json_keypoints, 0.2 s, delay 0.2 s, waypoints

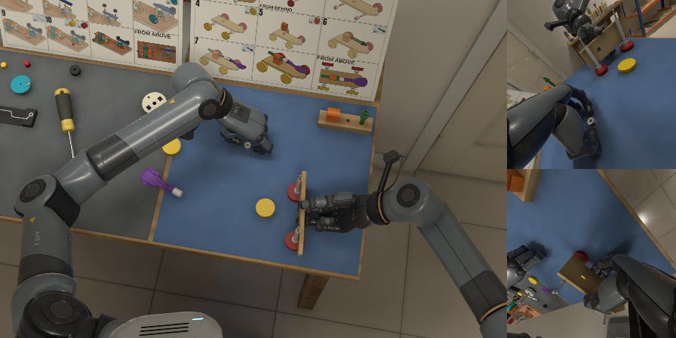R 452 -93 78, -21 98 -1, -1 -1 -100, 51, tips 16 36 123, 29 103 123, 6 103 124, -13 40 67. L 582 58 -1, -2 -5 -100, -3 100 -5, 12, tips 18 -26 107, 26 -66 109, 6 -44 75, -13 -40 66. Camera 51 -93 1289, 35 9 -93, 25 -97 0
{"right": {"points": [476.7, -210.7, 78.8, 451.9, -93.0, 113.1, 451.5, -93.7, 42.3], "thumb": [16.1, 35.7, 122.9], "index": [28.8, 102.9, 123.1], "middle": [5.6, 103.1, 123.8], "ring": [-13.1, 39.8, 67.1]}, "left": {"points": [584.6, 63.5, 119.1, 581.7, 73.7, -1.5, 582.5, 41.4, 0.1], "thumb": [17.6, -26.2, 107.1], "index": [25.7, -66.3, 108.7], "middle": [5.6, -43.8, 75.0], "ring": [-13.1, -40.4, 66.3]}}

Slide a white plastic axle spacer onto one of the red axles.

{"right": {"points": [475.5, -211.3, 78.7, 452.4, -93.3, 105.6, 451.7, -94.0, 49.6], "thumb": [19.3, 54.1, 116.2], "index": [27.7, 93.2, 125.2], "middle": [5.6, 94.4, 124.6], "ring": [-12.9, 39.8, 67.0]}, "left": {"points": [584.5, 63.7, 117.3, 581.9, 69.2, -3.1, 582.3, 45.1, -1.8], "thumb": [17.5, -31.2, 107.1], "index": [25.5, -59.1, 108.8], "middle": [5.6, -43.8, 75.1], "ring": [-13.2, -40.4, 66.4]}}
